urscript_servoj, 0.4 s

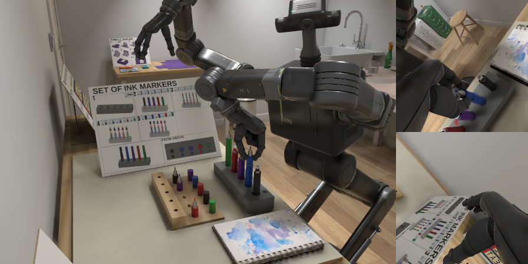R joints 141 62 -74 97 -87 107 -144, 448 -340 373, 0 0 -100, 100 0 0, 96, tips 15 -12 123, 21 106 124, 4 106 125, -13 107 122, -28 104 102. L joints 126 14 -104 90 133 -115 -147, 413 82 141, 0 -1 -100, 75 -66 0, 4, tips 14 -34 124, 16 -61 125, 6 -45 63, -10 -43 56, -22 -42 51. Torso joints 151. Base. Camera 1026 709 536, -54 -77 -35, -81 58 -2
servoj([2.4640, 1.0855, -1.2932, 1.6954, -1.5179, 1.8697, -2.5219]) # right
rq_move(0) # right
set_thumb([0.015, -0.012, 0.123]) # right
set_index([0.021, 0.106, 0.124]) # right
set_middle([0.004, 0.106, 0.125]) # right
set_ring([-0.013, 0.107, 0.122]) # right
set_little([-0.028, 0.104, 0.102]) # right
servoj([2.2052, 0.2504, -1.8066, 1.5697, 2.3211, -2.0030, -2.5613]) # left
rq_move(246) # left
set_thumb([0.014, -0.034, 0.124]) # left
set_index([0.016, -0.061, 0.125]) # left
set_middle([0.006, -0.045, 0.063]) # left
set_ring([-0.010, -0.043, 0.056]) # left
set_little([-0.022, -0.042, 0.051]) # left
set_torso([0.151])
set_base([0.000, 0.000, 0.0000])

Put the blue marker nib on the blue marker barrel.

servoj([2.4727, 1.0800, -1.2896, 1.6878, -1.5167, 1.8773, -2.5233]) # right
servoj([2.2504, 0.2262, -1.8315, 1.5996, 2.2878, -2.0130, -2.6985]) # left
rq_move(241) # left
set_thumb([0.014, -0.033, 0.124]) # left
set_index([0.016, -0.062, 0.125]) # left
set_middle([0.006, -0.044, 0.063]) # left
set_little([-0.021, -0.042, 0.051]) # left
set_torso([0.148])
